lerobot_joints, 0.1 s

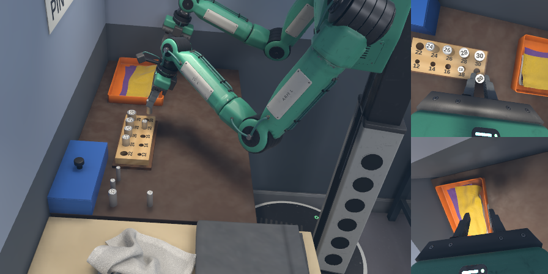R joints 20 13 -4 95 17 -95 85, 634 -302 125, 31 6 -95, -93 -18 -31, 45. L joints 22 1 -34 92 -2 -94 44, 607 52 105, 36 6 -93, 18 -98 1, 19. Torso joints 796. Base. Camera 272 1252 899, 9 -80 -60, -98 -18 8
{"right_j1.pos": 19.6, "right_j2.pos": 13.5, "right_j3.pos": -4.0, "right_j4.pos": 94.8, "right_j5.pos": 17.0, "right_j6.pos": -94.9, "right_j7.pos": 85.2, "right_grip.pos": 41, "left_j1.pos": 22.5, "left_j2.pos": 1.0, "left_j3.pos": -33.7, "left_j4.pos": 91.9, "left_j5.pos": -1.5, "left_j6.pos": -94.0, "left_j7.pos": 43.7, "left_grip.pos": 17, "t1.pos": 796.3, "forward.pos": 0.0, "left.pos": 0.0, "turn_left.pos": 0.0}

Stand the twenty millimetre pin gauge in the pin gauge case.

{"right_j1.pos": 19.6, "right_j2.pos": 13.5, "right_j3.pos": -4.0, "right_j4.pos": 94.8, "right_j5.pos": 17.0, "right_j6.pos": -94.9, "right_j7.pos": 85.2, "right_grip.pos": 41, "left_j1.pos": 22.7, "left_j2.pos": 1.3, "left_j3.pos": -33.2, "left_j4.pos": 90.5, "left_j5.pos": -1.2, "left_j6.pos": -92.7, "left_j7.pos": 43.4, "left_grip.pos": 9, "t1.pos": 796.3, "forward.pos": -0.1, "left.pos": 0.1, "turn_left.pos": 0.0}
